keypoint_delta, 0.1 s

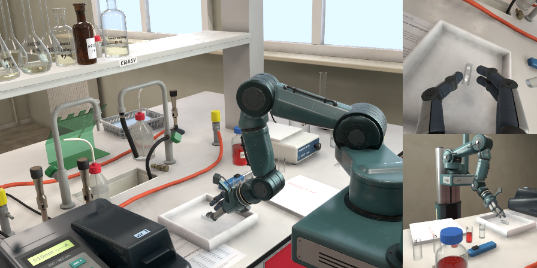R -1 637 1166, -62 58 54, 45 -31 84, 20, tips 0 -18 122, 10 17 123, -10 17 123. Camera 688, -2 33 94, 100 5 0

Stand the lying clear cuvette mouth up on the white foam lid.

R498514500498502496502499503t500500500i500500500m500500500
